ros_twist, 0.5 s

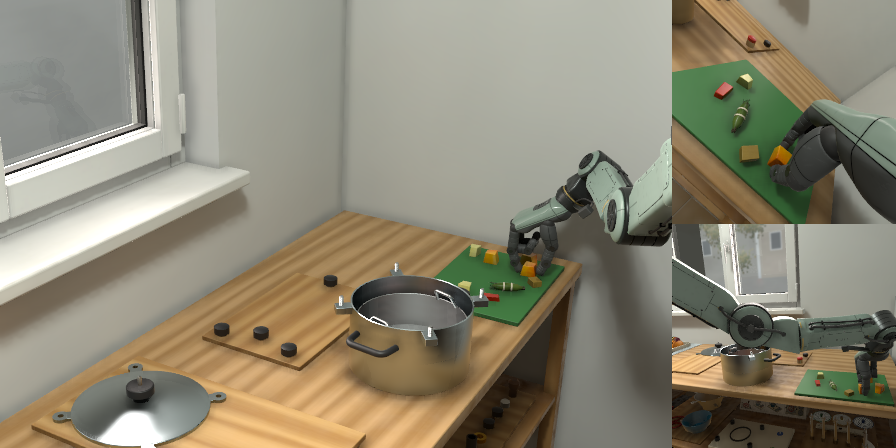R 639 -408 810, 0 0 -100, 89 46 0, 15, tips 19 29 149, 21 75 150, 8 53 89, -13 48 79. Base. Camera -448 1210 1662, 67 -64 -37, -68 -73 2

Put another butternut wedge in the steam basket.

twist: {linear: {x: -0.006, y: 0.039, z: 0.045}, angular: {x: 0.00, y: 0.00, z: -0.05}}
gripper: {position: 0.000}
thumb: {thumb_x: 0.001, thumb_y: 0.010, thumb_z: -0.001}
index: {index_x: 0.001, index_y: -0.007, index_z: -0.002}
middle: {middle_x: 0.000, middle_y: 0.001, middle_z: -0.011}
ring: {ring_x: 0.000, ring_y: 0.000, ring_z: -0.008}
cmd_vel: {linear: {x: 0.000, y: 0.000}, angular: {z: 0.000}}
